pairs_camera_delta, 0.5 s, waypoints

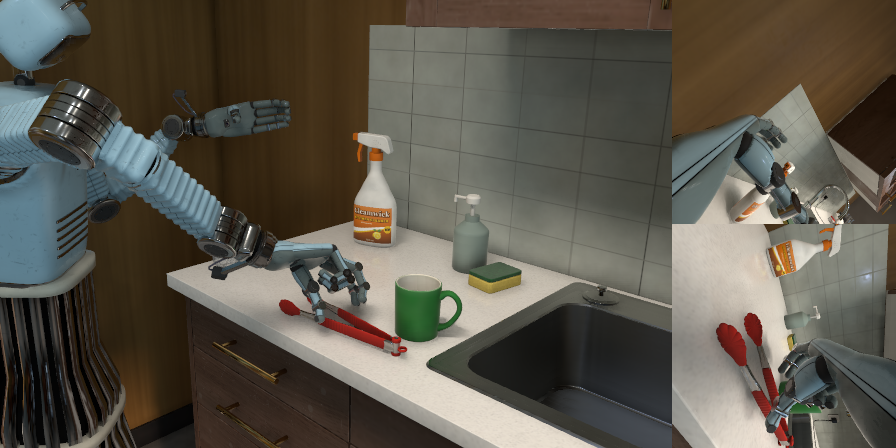R 4 142 1159, 44 88 -16, 72 -25 64, 77, tips 16 42 128, 26 134 128, 7 136 128, -10 63 72, -21 61 62. L -181 -269 1605, 49 22 -84, -86 29 -42, 108, tips 16 -23 126, 25 -155 127, 7 -155 127, -11 -156 122, -28 -156 103. Camera 523, 0 -96 -30

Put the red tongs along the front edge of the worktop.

R: position x=+0 y=+25 z=+8 rotation rx=-0.1 ry=-0.8 rz=-0.4 grip=-16 thumb thumb_x=+0 thumb_y=+7 thumb_z=+0 index index_x=+0 index_y=-10 index_z=+0 middle middle_x=+0 middle_y=-10 middle_z=+0 ring ring_x=+0 ring_y=+0 ring_z=+0 little little_x=+0 little_y=+0 little_z=-1 | L: position x=+0 y=+0 z=+0 rotation rx=+0.0 ry=+0.0 rz=-0.1
